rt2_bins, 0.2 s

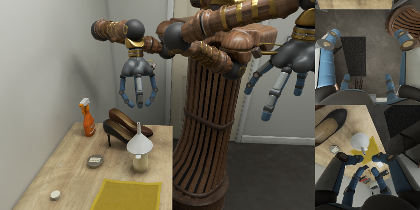R 619 160 1223, 18 29 -94, 50 80 34, 41, tips 0 -30 179, 31 0 179, 0 30 179, -30 0 178. L 429 612 1342, 0 0 -100, 0 -100 0, 195, tips 0 110 179, 110 0 179, 0 -110 179, -110 0 179. Camera 1073 787 1640, -58 -66 -48, -75 66 0

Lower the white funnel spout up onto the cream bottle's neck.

0 118 120 142 128 128 128 201 128 128 128 128 128 128 128 128 128 128 128 128 128 128 128 128 128 128 0 128 128 128 128 128 128 128 128 128 128 128 128
